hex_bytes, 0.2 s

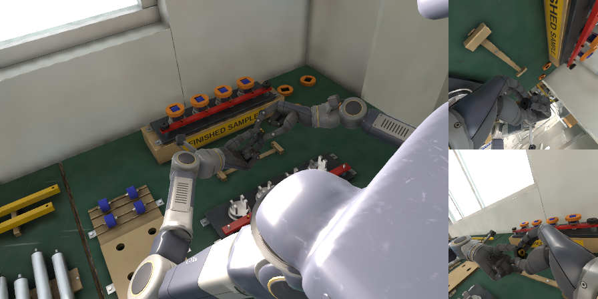R 54 627 747, -81 43 -39, -55 -33 77, 21, tips 15 29 124, 24 65 126, 6 64 125, -10 43 56, -22 42 51. L 38 633 739, 80 -35 49, -23 -93 -29, 21, tips 15 -29 124, 24 -65 125, 6 -65 125, -10 -41 58, -21 -40 53. Base. Camera 760, -6 68 73, 100 8 0

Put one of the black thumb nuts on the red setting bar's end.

800800800800800800C3F7EC794819815850813808835811800800800800800800800800800800800800EF37F27FF7FF800800800800800800800800800800800800800800800
